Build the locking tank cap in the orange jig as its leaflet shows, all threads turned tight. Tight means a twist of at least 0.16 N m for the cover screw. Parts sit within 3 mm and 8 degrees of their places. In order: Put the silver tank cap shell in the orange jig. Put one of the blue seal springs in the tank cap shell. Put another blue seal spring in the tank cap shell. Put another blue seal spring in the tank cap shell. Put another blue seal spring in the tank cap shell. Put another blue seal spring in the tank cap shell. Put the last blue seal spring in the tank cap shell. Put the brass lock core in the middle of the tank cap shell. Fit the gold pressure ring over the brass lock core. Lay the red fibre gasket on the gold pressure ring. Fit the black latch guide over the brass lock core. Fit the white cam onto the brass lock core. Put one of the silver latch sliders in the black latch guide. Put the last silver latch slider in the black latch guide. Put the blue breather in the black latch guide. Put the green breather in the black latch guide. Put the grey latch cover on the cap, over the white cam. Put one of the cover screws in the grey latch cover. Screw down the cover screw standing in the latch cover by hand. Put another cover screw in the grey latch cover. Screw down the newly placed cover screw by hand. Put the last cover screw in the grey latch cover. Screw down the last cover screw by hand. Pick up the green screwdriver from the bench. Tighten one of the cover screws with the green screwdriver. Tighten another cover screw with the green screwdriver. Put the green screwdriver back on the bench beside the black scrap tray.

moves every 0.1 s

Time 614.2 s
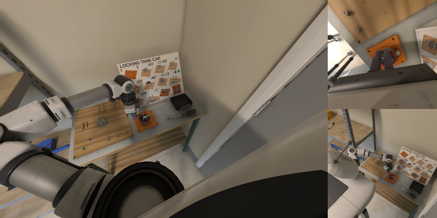C550 R458630344500600500480500598010e407556270

R513503503500485500500e503501510
R512503503500486500500e503503510
R509505503500490500500
R506506502500494500500
hold
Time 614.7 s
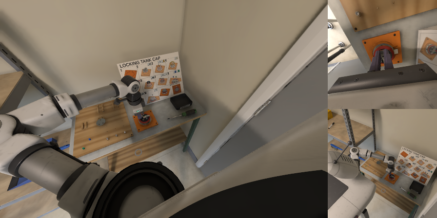C550 R463632345499600500460500592010e409556275

hold
hold
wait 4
R500504500500499500500
R499507499
R500508499
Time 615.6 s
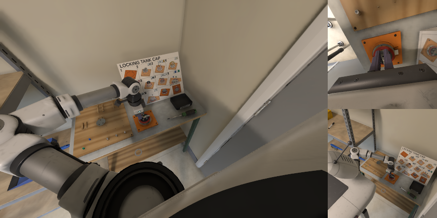C550 R463634345499600500459500591010e409557275

R500507500499500499500
R500504500
R500502500500500500500
R500502500
R500502500
